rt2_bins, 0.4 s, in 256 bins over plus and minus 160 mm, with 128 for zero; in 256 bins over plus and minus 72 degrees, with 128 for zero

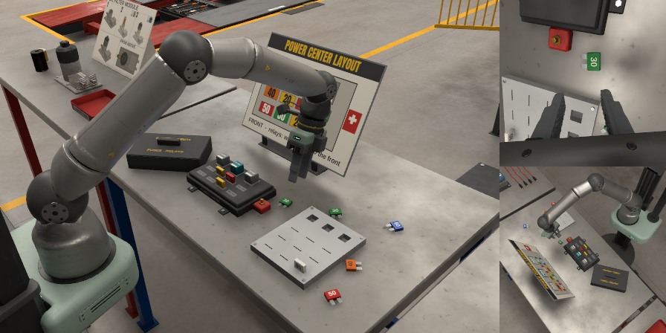R 507 -276 97, -31 8 -95, 95 3 -31, 41. Base. Camera -341 -796 767, 66 52 -54, 59 -80 -5

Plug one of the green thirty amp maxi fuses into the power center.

0 143 70 113 117 108 72 160 128 128 128
